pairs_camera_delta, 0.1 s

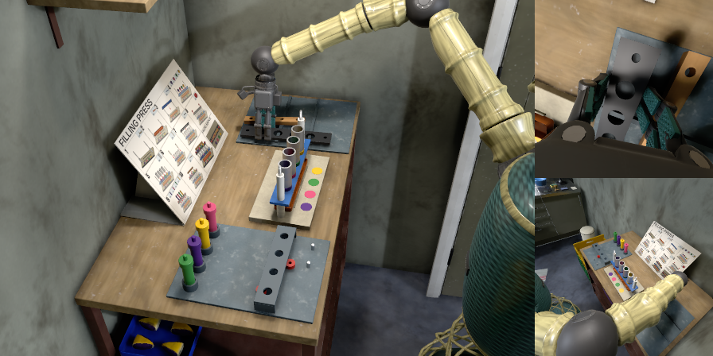R -6 -153 1855, 0 86 52, 20 -51 84, 59. Camera 1140, -3 -75 -66

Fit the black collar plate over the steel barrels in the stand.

position x=+0 y=+0 z=+0 rotation rx=+0.1 ry=+0.0 rz=+0.0 grip=+8
